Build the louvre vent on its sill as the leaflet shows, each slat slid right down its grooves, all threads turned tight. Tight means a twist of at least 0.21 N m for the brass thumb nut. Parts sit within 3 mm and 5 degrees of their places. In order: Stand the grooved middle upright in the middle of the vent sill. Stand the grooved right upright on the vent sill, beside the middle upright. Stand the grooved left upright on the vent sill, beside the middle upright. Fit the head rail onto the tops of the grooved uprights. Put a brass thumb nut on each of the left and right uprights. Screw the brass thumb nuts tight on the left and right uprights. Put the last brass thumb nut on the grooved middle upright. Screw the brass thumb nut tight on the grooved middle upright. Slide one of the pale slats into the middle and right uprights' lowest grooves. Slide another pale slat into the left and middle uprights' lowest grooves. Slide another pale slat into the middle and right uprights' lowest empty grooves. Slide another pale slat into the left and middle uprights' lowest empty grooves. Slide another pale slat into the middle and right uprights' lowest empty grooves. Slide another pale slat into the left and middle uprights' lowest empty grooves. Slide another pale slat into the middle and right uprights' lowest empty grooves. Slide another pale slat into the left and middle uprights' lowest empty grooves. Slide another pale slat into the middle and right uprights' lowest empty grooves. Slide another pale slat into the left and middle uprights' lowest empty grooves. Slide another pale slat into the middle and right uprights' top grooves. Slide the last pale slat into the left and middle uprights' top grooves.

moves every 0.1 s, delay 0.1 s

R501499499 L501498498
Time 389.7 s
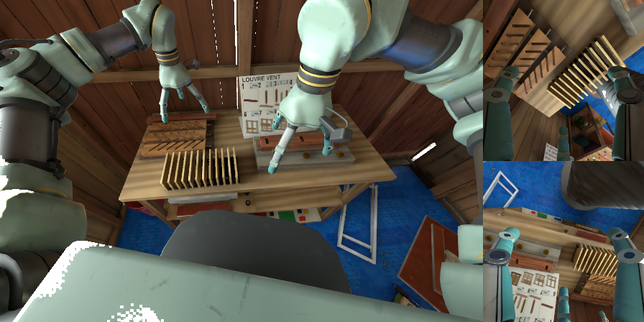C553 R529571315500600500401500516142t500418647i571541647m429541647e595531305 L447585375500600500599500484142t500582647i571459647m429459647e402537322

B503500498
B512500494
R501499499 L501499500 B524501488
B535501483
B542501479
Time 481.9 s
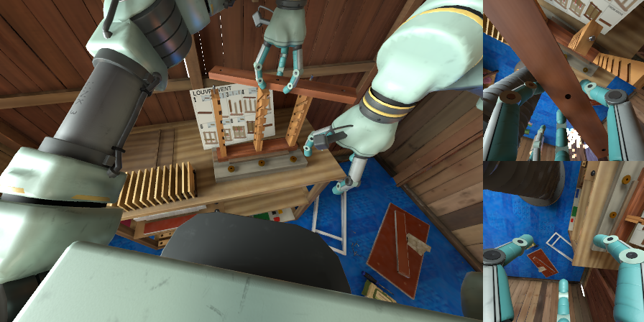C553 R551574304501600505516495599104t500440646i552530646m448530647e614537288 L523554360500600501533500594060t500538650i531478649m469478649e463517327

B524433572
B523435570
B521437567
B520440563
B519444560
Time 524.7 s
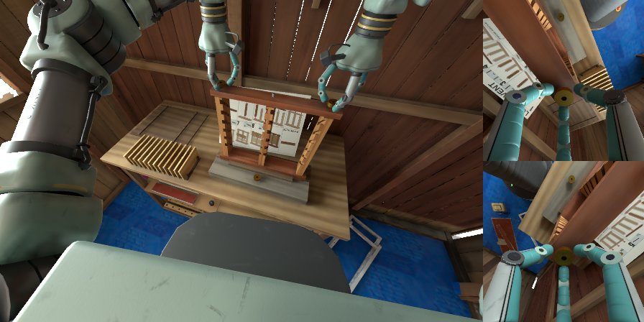C553 R563563350500600499519501598038t500473647i523514646m477514647e602508291 L482563377500600500468500405037t500527646i523487646m477487646e433521329

hold
R499499498500503500500t500504500i497498500m503498500 L499498498500503500500t500497500i497502500m503501500
R499499498500507500500t500505500i496498500m504497500 L499498498500508500500t500496500i496502500m504502500
R499499498500517500500t500505500i496498500m504497500 L499499498501517500500t500496500i496502500
R499498498500527500500t500505500i496497500m504497500 L499499498501527500500t500496500i496502500m504502500
R499498498500543500500t500502500i496497500m504497500 L499499498500542500500t500496500i496502500m504502500
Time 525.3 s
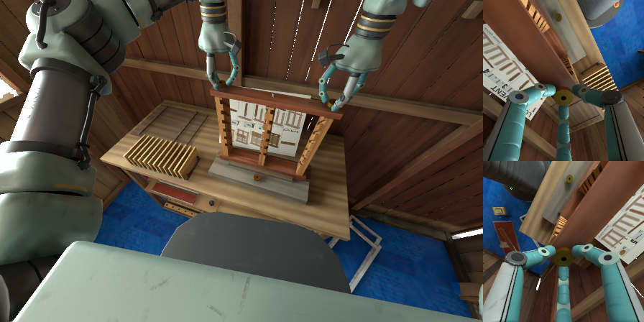C553 R563563350500600499527501596030t500477647i520512646m480512647e602508291 L482563377500600500460500409030t500524646i520489646m480488646e433521329

R499498498500555500500i499500500m501500500 L499499498500555500500t500496500i500501500m499500500
R500499499500564500500t500509496i488495494m511493494e500509506 L499499498500563500500t500496498i494505497m506503497
R499499499500566499500t500518491i477490487m521487486 L499499498500565500500t500488494i483512490m517510491
R499499499500567499500t500523488i470486481m528482480 L499499498500565500500t500480489i474518482m527515483
R499498498500566499500 L499499498500566500500t500479489i473518481m528515482
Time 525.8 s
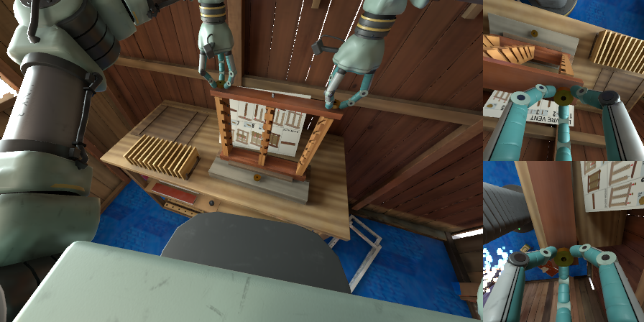C553 R563563350500600499589501547024t500480646i519509646m483511646e603510291 L482563377500600500406500466026t500520646i517488646m482490646e432518327

R499498498500566500500i472488482 L498498498500566500500t500479489
R499498498500566500500 L498498498500566500500m526515483
R500498498500567500500m527482481 L499498498500565500500
R500498499500567499500 L499498498500565500500
R499498498500567499500i471489482 L499498498500566500500
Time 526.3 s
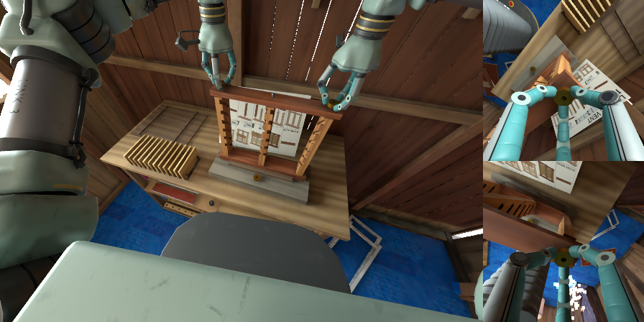C553 R563563350500600499586500449023t500481646i518508646m483511646e603512292 L481563377500600499421501561024t500520646i516489646m483490646e432515326

R499498499500567499500 L499498499501566500500
R499498498500567500500 L499498499500566499500
R500498499500567500500 L499498499500566500500
R499498499500566500500 L499498499500566500500i475519482
R499498499500566499500e498511507 L499498499501566500500
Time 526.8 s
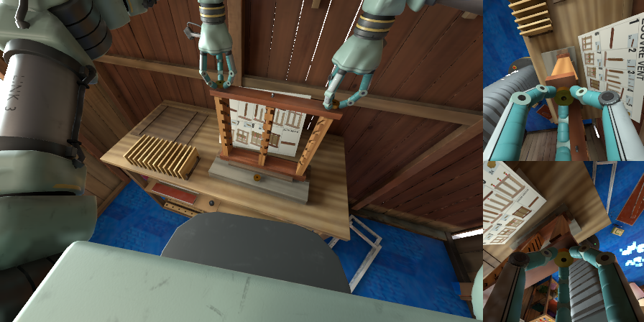C553 R563563350500600499500499400023t500481646i518509646m482511646e604515293 L481563377500600499510501599024t500520646i516489646m483490646e433513325

R499498498500566500500i471490482m527482481 L500498498500565500500
R500498498500567500500 L500498498500565500500
R500498499500567500500 L500498498500566500500
R500498499499567500500 L500498498500566500500
R499498499499566500500 L500498498500566500500
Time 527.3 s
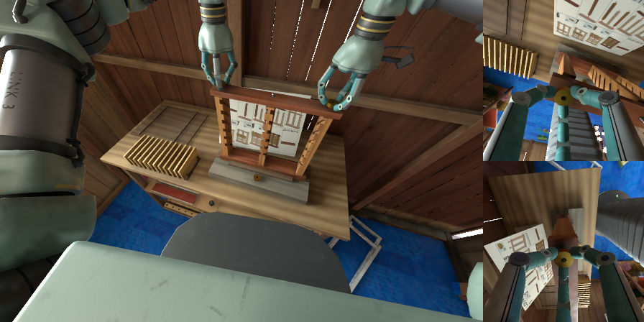C553 R563563350499600500415499448023t500481646i517510646m482511646e605519294 L482564377500600500590500544024t500520646i517489646m483490646e434511325

R499498498499566500500 L500498498500566500500
R499498498500566499500 L500498498500566500500
R500498498500567499500 L500498498500566500500
R500498498500567500500 L500498498500565500500
R500498497500567500500 L500498498500565500500
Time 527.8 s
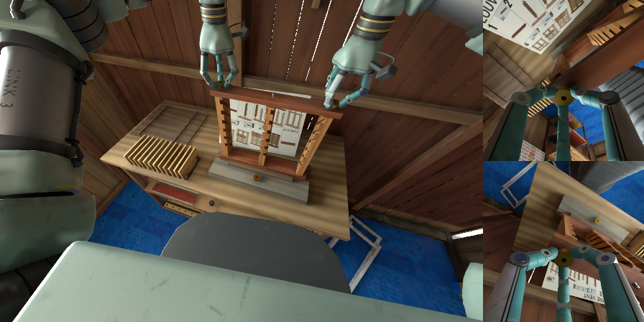C553 R563563350500600500411500545023t500482646i517510646m482511646e605523296 L482564377499600500585500447024t500520646i517489646m483490646e435510324

R500498497500566500500 L500498497500565500500
R500498497500563500500 L499498497500562500500
R499498498500544500500 L499498497500544500500
hold
Rt500514493i477494488m522486487 Lt500484492i481515487m518512489
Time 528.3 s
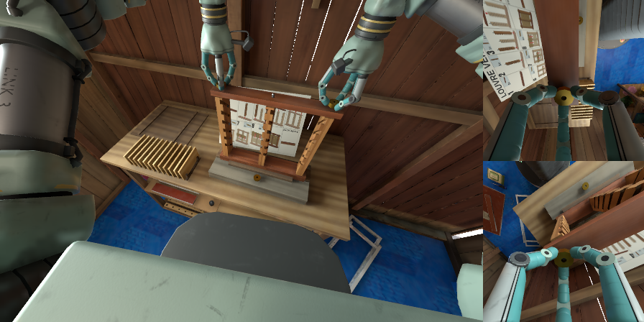C553 R563563350500600500480500598023t500482646i517510646m482511646e605527297 L482564377500600500514500401024t500520646i517490646m483490646e435509324

Rt500513494i479495489m520487488 Lt500485493i482515489m517511490
R500498498500500500500m522486487
Li482514489
hold
hold
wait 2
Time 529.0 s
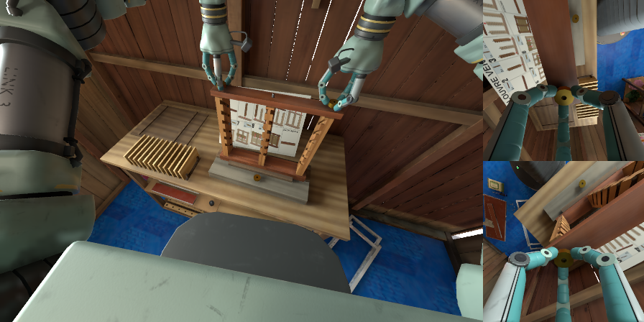C553 R563563350500600500490500600024t500481646i516512646m481510646e605527297 L482564377500600500503500400024t500521646i517490646m483490646e435509324

R500498499500495500500t500507497i489496495m512493494 L498497498500496500500t500492497i490507495m509506496
R500498499500488500500t500500499i499500500m501500500 L498497498500488500500t500501500i499500500m501500500
R499498499500470500500t500499500i501501500m499501500e497498501 L498497498500470500500t500501500i501499500m499499500
R499498499500453500500t500497500i502501500m498501500 L498498498501453500500t500502500i502498500m497499500
R499499498500440501500t500497500i503501500m498502500 L499499498501441500500t500503499i502498499m496499499
R500499499500437501500t500496500i503501500m498502500 L499499498501438500500e502508504
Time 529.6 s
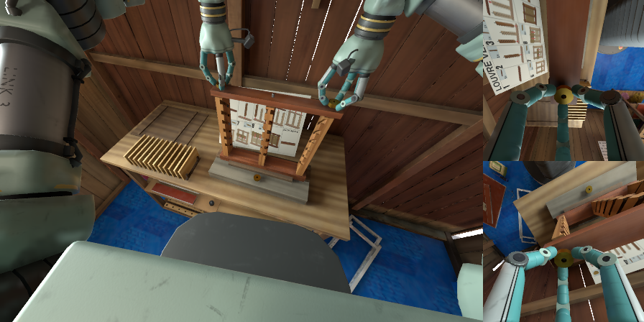C553 R563563350500600499461500592029t500479646i518513646m478511647e605526297 L482563377500600500533500406029t500523646i520489647m482488646e435509324

R500499499500436501500i503501500 L500499498500437499500i501499500m498499500
R500498499500436500500 L500499498500437499500
R499499498500436500500t500499500 L499499498500437500500t500500501i502499501m498499501
R499498498501436500500t500499500i501500500 L499499498501437500500t500501501i502499500
R499499498501436501500t500498500i502499500 L499499498501437500500
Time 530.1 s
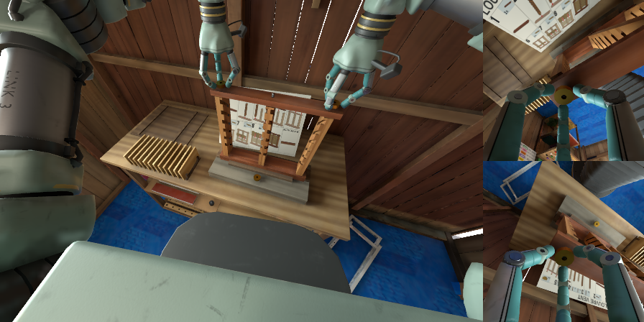C553 R563563350500600499402500518036t500475646i521514646m476513647e604521295 L482563377500600500596500473035t500526646i522488647m479487646e434511324

R499498498500436501500 L500499498501437500500
R499499498500436500500 L500499499500437500500m499499500
R499499499500436500500t500499501 L500499499500437500500
R500499499501436500500 L499499499500437500500
R500499499500436500500 L499499498501438500500
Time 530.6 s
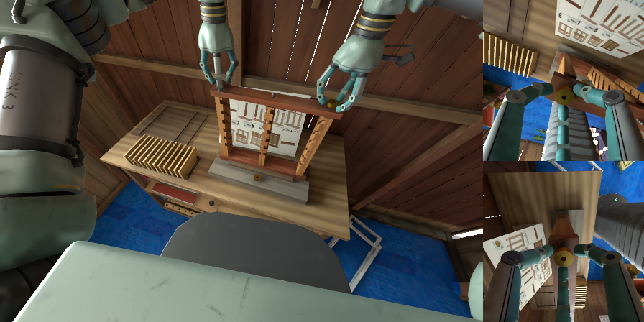C553 R563563350500600499431499428038t500473646i523513646m476513647e604517294 L482563377499600500576501565037t500527646i523487646m477486646e434512325

R500498498500436500500 L499499498501437500500
R499499498500436500500 L500499497500437500500
R499498498500437501500 L499499498500437500500
R499499499500436501500 L500499498500437500500
R500499499500436501500 L500499498501437500500
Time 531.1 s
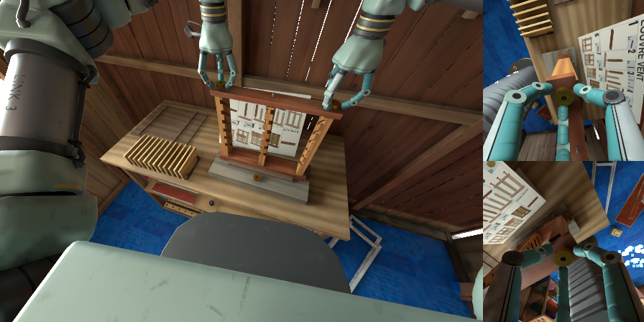C553 R563563350500600499522499402038t500472647i523513646m476513647e603513293 L481563377499600500490500599038t500527646i523487646m477486646e434513326

R500499499501436501500 L500499499501437500500
R500498498501437500500 L499499499501437500500
R500498498501436500500 L499499498500437499500
R500499498500436500500 L499499498500437499500e502511505
R499499499500436500500 L499499498500438500500
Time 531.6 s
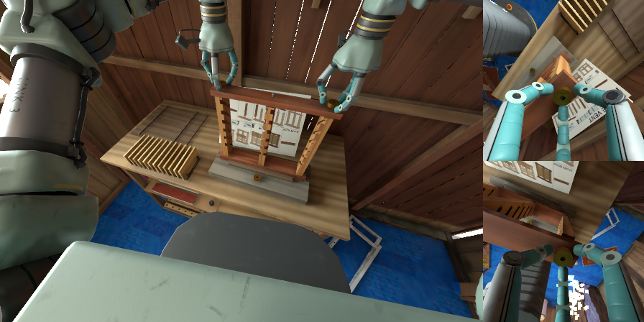C553 R563563350500600500589500455038t500472647i523513646m476513647e603511292 L482563377499600500417499556038t500527646i523487646m477486646e433515326

R499499499500436500500 L500499498500437500500
R499499499500436500500 L500499498501437500500
R500498498500436501500 L500499498501437500500
R500498498500436501500 L499499498500438500500
R500498498500436501500 L499499498500437500500
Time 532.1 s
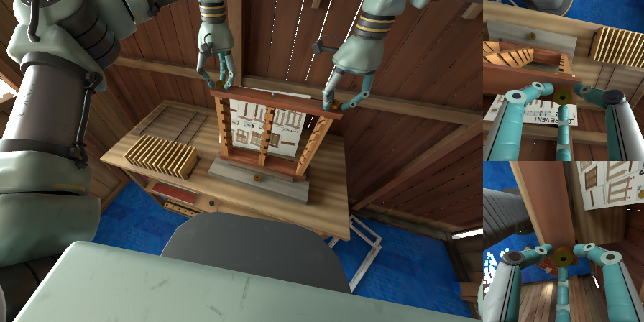C553 R563563350500600500587500550038t500472647i523513646m476513647e602509291 L482563377500600500407500463038t500527646i523487646m477486646e432519328

R499499499500440500500 L500499498500441500500
R499499499500458500500 L500499499500458500500
L500499499
hold
hold
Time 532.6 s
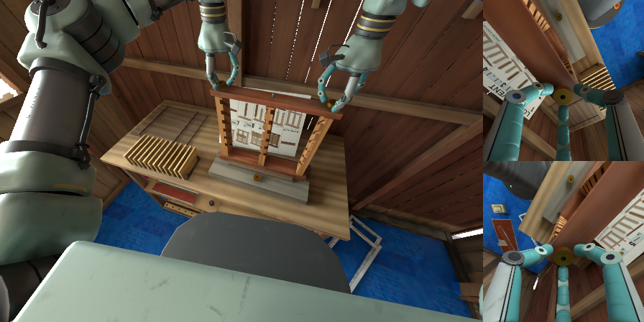C553 R563563350500600499519501598038t500472647i523513646m476513647e602508291 L482563377500600500466500406038t500527646i523487646m477486646e433521328

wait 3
R499499499
hold
hold
R499499498500502500500t500506500i496498501m505498500 L499499498501503500500t500495500i496502500m503502500
R500499498500507500500i496498501 L499499498500507500500
R500499498500516500500t500506500i496498500m505498500 L499499498500516500500t500495500i496502500m503502500
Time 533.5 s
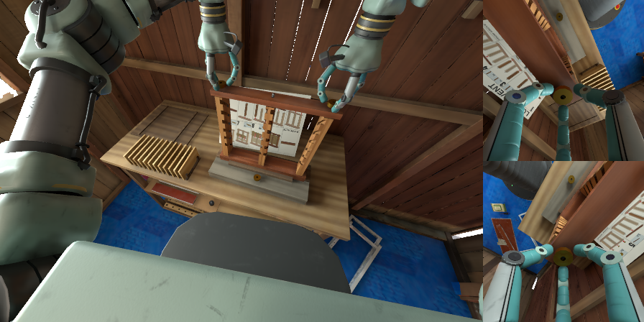C553 R563563350500600499519501598036t500474647i523513647m477513647e602508291 L482563377500600500465500406036t500526646i523487646m477486646e433521328

R500499499500527500500t500506500i494497500m505497500 L500498499500527500500t500495500i496502500m503502500
R499499499500543499500t500501499i494497499m505497499e499507505 L500499499500542500500t500495500i500501500m503502500
R499499499500556499500t500502499i497499499m502499499 L500499499500555500500t500501500i501500500m501501500
R499500498500563499500t500511495i487493493m512493493 L500499499500562500500t500492496i489507494m511506495
R500500499500566500500t500520491i477487486m523487486 L500499500500565499500t500483491i477514487m521511488
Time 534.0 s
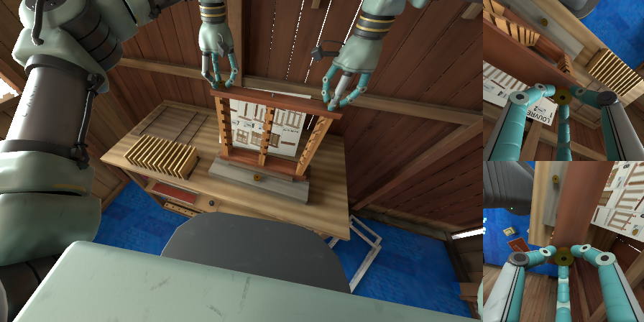C553 R563563350500600499555501583027t500478647i519511648m482511647e602509292 L482563377500600500433500426028t500520647i520488647m480489647e433519328

R499499498500566500500t500525486i470483479m529483480 L500499499500565499500t500476487i471518480m528515482
R499498498500567500500t500524487m528484481 L500498499500566500500t500478488i473517482m528514482
R499498498500566499500 L500498498500566500500
R500498498500566499500 L500498498500565500500
R500498498500566499500 L500498498500565500500
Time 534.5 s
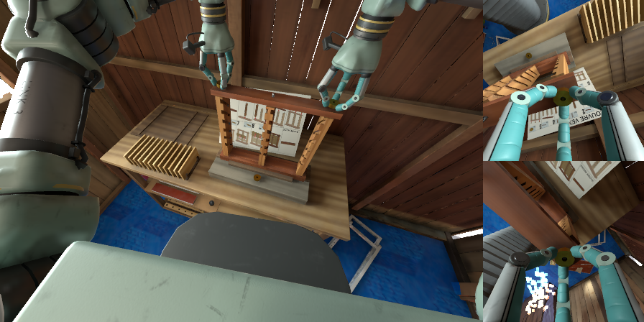C553 R563564350500600499600500498023t500481646i518510647m483510646e603511292 L482563377500600500401500516024t500518646i517490645m481490646e433516327

R499498499500567500500 L500498498500565500500
R499498499500567500500 L500498498500566500500
R499498499500567500500 L500498498500565499500
R500498498500566499500 L501498497500565499500
R499498498500566499500 L500498497500565500500
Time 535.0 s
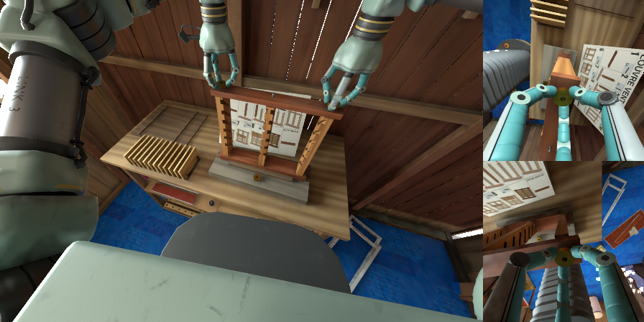C553 R563564350500600499541499409023t500481646i518510647m483510646e603513293 L482563377500600499471501596024t500518646i517490645m481490646e434514326

R500498498500566500500 L500498497500566500500
R499498498500567500500e499512507 L500498497500566500500
R500498499500567500500 L500498497500565500500
R499498499499566500500 L499498497500565500500i474516483m529513482
R500498499499566500500 L499498497500565500500
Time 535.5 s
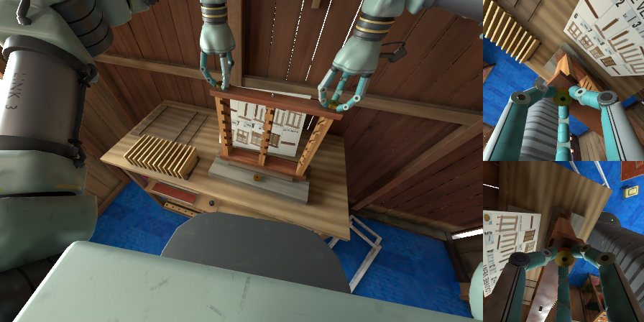C553 R563564350500600499444499417023t500481646i518510647m483510646e604517294 L482564377500600499565501576024t500518646i517490646m481490646e435512325

R499498498500566500500 L499498497500566500500
R499498498500567499500 L499498497500566500500
R499498498500566499500 L498498497500566499500
R500498498500566500500 L498498498500565499500t500482490i476514485m526512484
R499498498500566500500 L497498498500565500500t500486494i481511490m521509489
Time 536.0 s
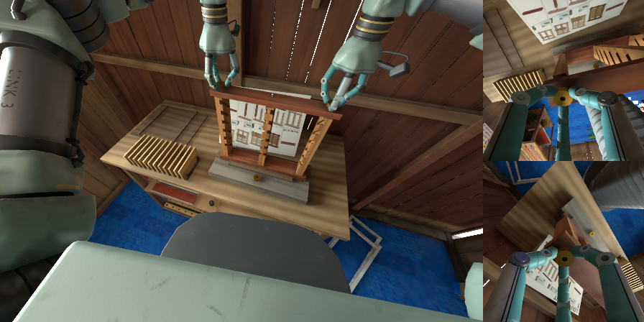C553 R563564350500600499400500505023t500481646i519510647m483510646e604521295 L482564377499600500599501485024t500518645i517490646m482490646e434510324

R499498498500567500500 L498498498500565500500t500485493i480512489m522510488
R499498498500567499500 L497498498500565500500t500482491i478514486m525511485
R499498499500567499500i468485479m526484482 L497498499500565500500t500479489i476516484m528511483
R498498499500563500500 L497498499500562500500t500478488i476518483m530511482
R498498499500544500500i465489479m521480483 L496498499500544500500m532509481
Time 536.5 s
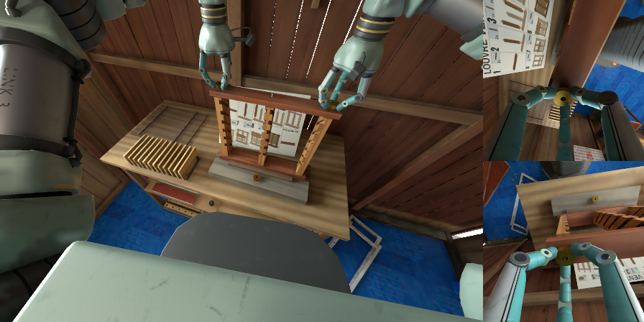C553 R563564350500600500443500582023t500481646i521508647m486512646e604525297 L482564376500600500550500414024t500519646i516488646m480492646e434509324

R499498498500522500500t501522488i465494479m520476482 L497498499i478523482m531506482
Ri465498480m519472482 Lt500480489i479526482m530503483
Ri464499480m518471482 L499498498500501500500i480528482m530501484
R499499498500500500500t501521489m517470482 L499499498500500500500
Rt501521489i463501480m517469482 Li480530481m531500483
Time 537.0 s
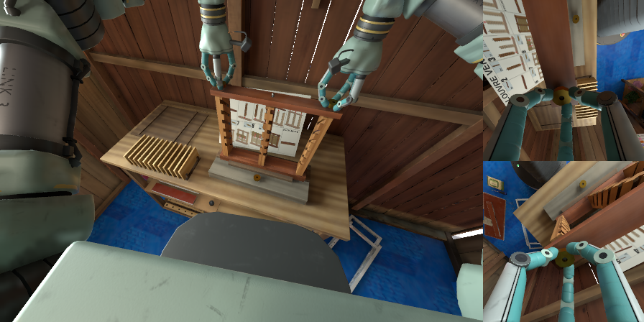C553 R563564350500600500488500599023t500482646i521502645m489517645e605527297 L482564377500600500505500400023t500517645i514483646m482496645e434509324

Rt501521488i463501480m517468481
Li481531481m531498483
R500498499t501521489i463501480m518468481
Rt501516492i471498485m518475485 Lt499485493i482524486m525500488
Rt500506498i491499497m507492497 L499498498t500495498i493508497m508501497
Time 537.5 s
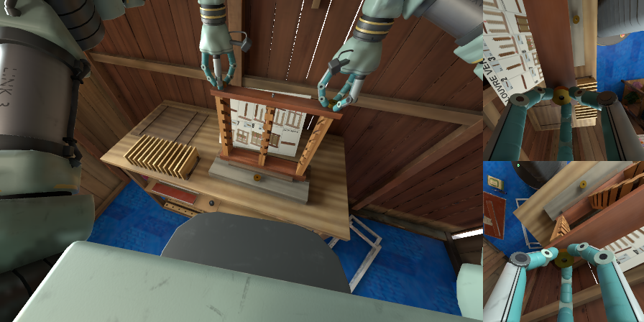C553 R563564350500600500487500599023t500482646i519505646m485515646e605527298 L482564377500600500505500400022t500517645i516484646m483496644e434509324

R500497499t500499500i501500500m500501500 L499497498t500501500i500499500m499500500
R500496499t500498500i502501500m499501500 L499497498t500502500i501499500m498499500
R500495499t500497500i502502500m497501500 L499495498t500503500i503499500m497498500
R499487498t500497499i502502499m496501499 L500489498t500503500i503499500m497497500
R496480496500499500500t500489500i508509500m489502500 L499481496501500499500t500511500i510499500m492492501
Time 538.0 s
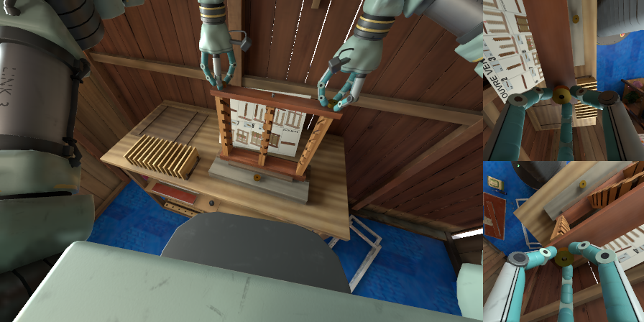C553 R563563350500600500488500599029t500479646i523505646m484517646e605526298 L482563377500600500505500400028t500520646i517481646m480495645e434509324

R483475488500493500500i507511500m490500500 L495473485503499496500i509501500m493491501
R468477478500485500500i504508501m492499501 L490470473506499493500i507502500
R454484469500474500500 L484470460511498487500t500503501i503502500m498496501
R447492466501467500500m498499500 L480472454514498482500m499497501
R447507467500461500500i499501500 L479475452515497480500i501501500
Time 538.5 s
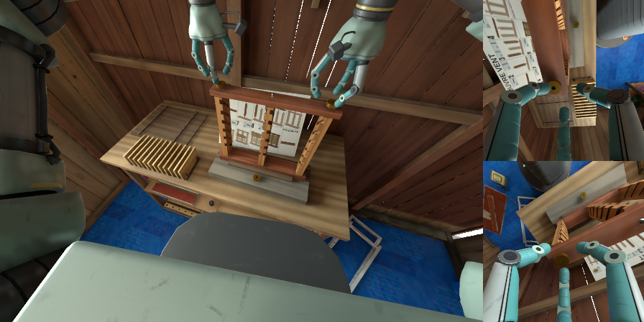C553 R554555344500600500473500596048t500468646i529515647m473517647e600520297 L479553370507600507506507400047t500531646i527483647m473486646e422503318

R449520470500458500500 L482477456514498481500
R455534474499455500500 L487482465510498486500
R461541476500454501500 L493487475506499491500
R466546478500455501500 L498493486
R468549480500457501500
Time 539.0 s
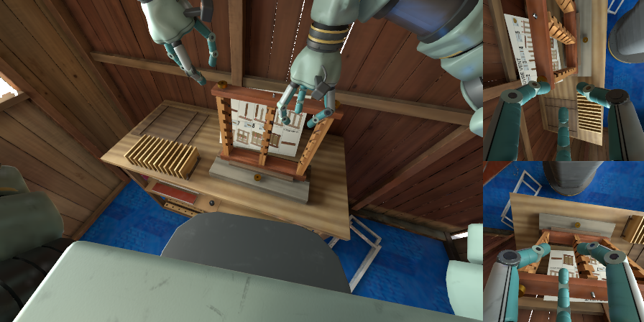C553 R533564332501600500420501560048t500468646i528516647m472516646e595526304 L473544353531591527513524404048t500532647i528484647m472484647e396508306

R469552483500460500500 L501498497
R471554486500465500500
R475556492500474500500
R479557498500484501500
R485558506500492501500
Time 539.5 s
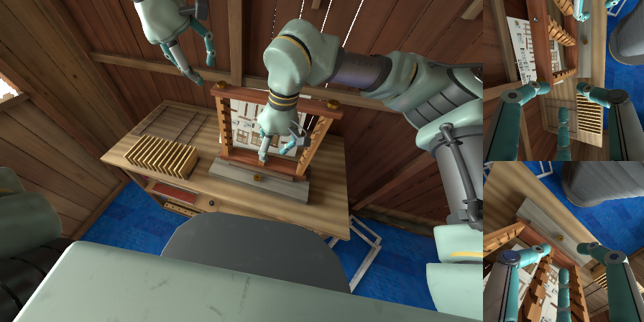C553 R520586325500600500400500509048t500468646i528516647m472516646e586540311 L473543352532591527514524404048t500532647i528484647m472484647e394508305

R490558512
R497558520
R501556525
R504555529
R505553529
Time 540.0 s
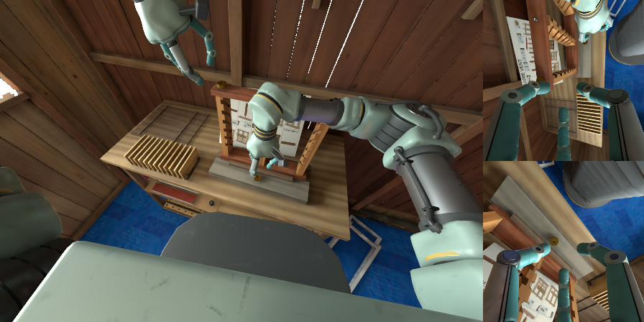C553 R514612330500600499400500498048t500468646i528516647m472516646e582557312 L473543352532591527513524404048t500532647i528484647m472484647e394508305

R505552526
R504548521
R503540512
R502530505
R501516500
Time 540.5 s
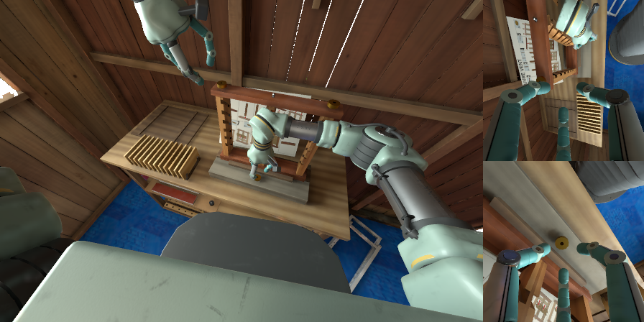C553 R516636342500600499400500498048t500468646i528516647m472516646e579571311 L473543352532591527513524404048t500532647i528484647m472484647e394508305

R501506499
hold
hold
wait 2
R502498499 L503499499
hold
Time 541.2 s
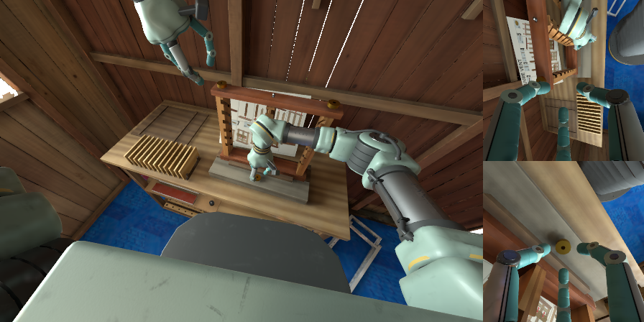C553 R516642343500600500400500498048t500468646i528516647m472516646e578574311 L473543352532591527513524404048t500532647i528484647m472484647e394508305

hold
hold
hold
R500506499
R500513499500499499500
R500518498
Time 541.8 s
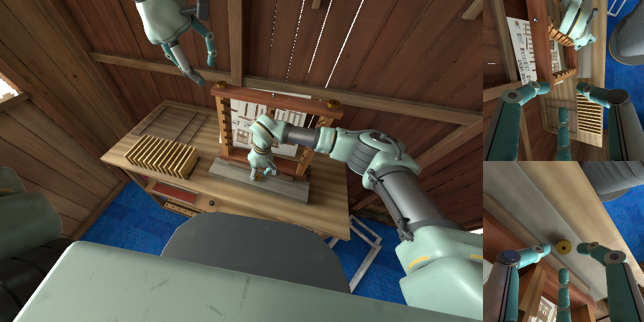C553 R516642343500600500400500498048t500468646i528516647m472516646e578574311 L473543352532591527513524404048t500532647i528484647m472484647e394508305

R500517499
R500516498
R501513499
R501508498
hold
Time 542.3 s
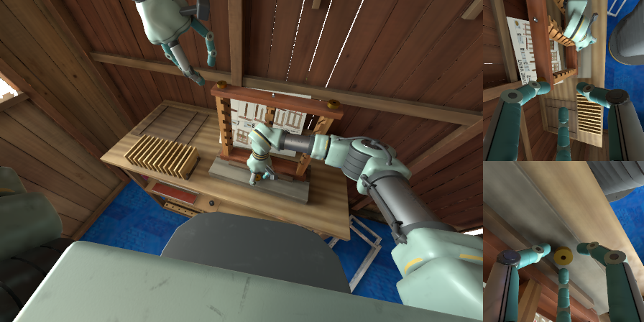C553 R516651343501600500400500497048t500468646i528516647m473516646e577579310 L473543352532591527513524404048t500532647i528484647m472484647e394508305

hold
Rm498500501
hold
Rt500504500i496497500m502497501
Rt500505500i495497500m503497500
Rm504496500
Rt500505500i495497500m504497500
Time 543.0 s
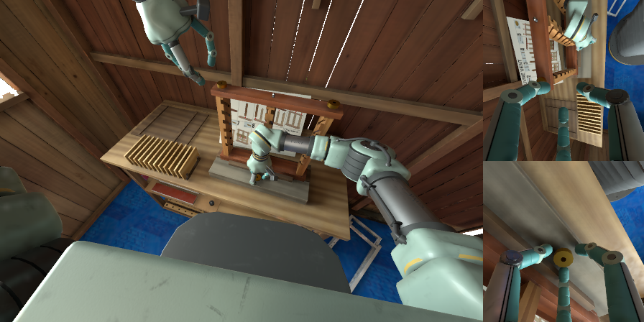C553 R516651343500600500400500497042t500471646i525515647m475515647e577579310 L473543352532591527513524404048t500532647i528484647m472484647e394508305

Rt500505500i495497500m504497500
Ri495497500m505497500
Rt500505500i495497500m505497500
Rt500504500i495497500m505497500
Rt500501500i498499499m502499499
Rt500505498i492496496m507496496
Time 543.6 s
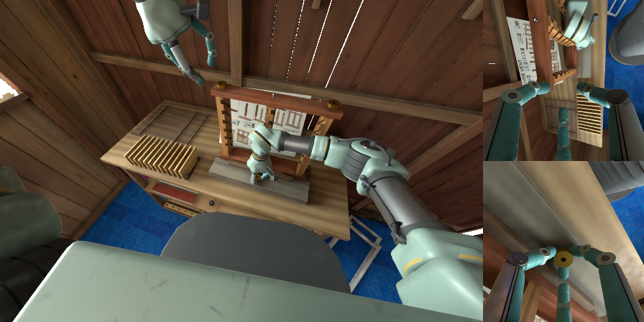C553 R516651343501600500400501497027t500478647i519511648m481511647e577579309 L473543352532591527513524404048t500532647i528484647m472484647e394508305

Rt500509496i487493493m513493493
Rt500512494i484491491m516491491
Ri485492492m515491492
hold
hold
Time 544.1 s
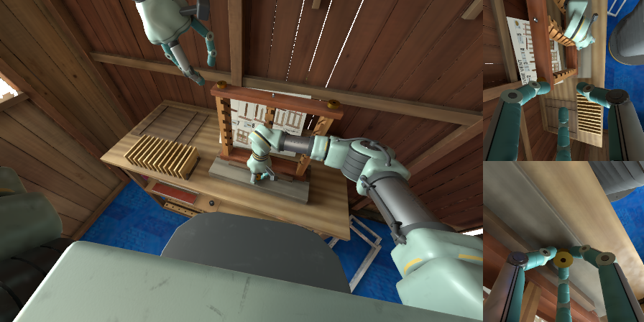C553 R516652343501600500400501497025t500479646i518510646m482510646e577579309 L473543352532591527513524404048t500532647i528484647m472484647e394508305

R501487499
R500475498500499500500
R499458495501491500500
R497448490500480500500
R496440486500466501500
